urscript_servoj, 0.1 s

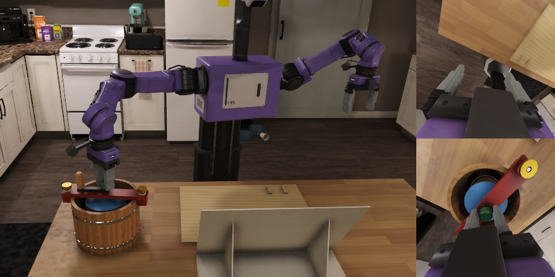R joints 114 71 62 59 65 109 12, 497 -587 1072, -1 0 -100, 88 47 -1, 35. L joints 151 49 45 98 -17 -114 72, 477 324 1217, 0 0 -100, 0 -100 0, 94. Torso joints 812. Base. Camera 1561 -667 1695, -85 32 -41, 34 94 3
servoj([1.9827, 1.2462, 1.0763, 1.0256, 1.1416, 1.9072, 0.2108]) # right
rq_move(160) # right
servoj([2.6437, 0.8469, 0.7782, 1.7065, -0.3041, -1.9911, 1.2517]) # left
rq_move(0) # left
set_torso([0.812])
set_base([0.000, 0.000, 0.0000])

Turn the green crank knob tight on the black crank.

servoj([1.9761, 1.2480, 1.0882, 1.0251, 1.1352, 1.9059, -0.4242]) # right
servoj([2.6436, 0.8452, 0.7790, 1.7053, -0.3026, -1.9913, 1.2516]) # left
set_base([0.000, 0.000, -0.0003])
